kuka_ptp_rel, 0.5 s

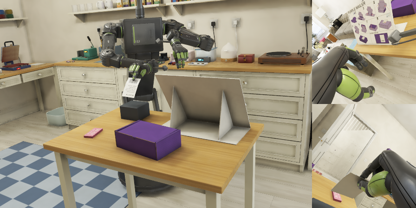R joints 61 15 -85 75 -24 -108 101, 632 -160 1005, 56 -60 -57, 39 -42 82, 0, tips 15 40 124, 17 51 125, 6 45 66, -10 41 58, -22 41 53. L joints 64 36 -67 118 26 -90 67, 522 140 1025, 22 0 -98, -98 0 -22, 47, tips 15 -16 124, 23 -78 125, 6 -78 126, -9 -40 66, -21 -39 60. Torso joints 473. Base. Camera 2183 -440 1335, -93 23 -29, 27 96 -8

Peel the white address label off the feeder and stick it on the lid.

R: PTP_REL {A1 0.03, A2 -0.18, A3 -0.03, A4 -0.19, A5 -0.01, A6 0.00, A7 -0.03}
L: PTP_REL {A1 -0.07, A2 0.19, A3 0.06, A4 0.00, A5 0.07, A6 0.20, A7 -0.05}
L: GRIP(47.1)
SET_base({forward 10.3, left -85.8, turn_left 3.66})
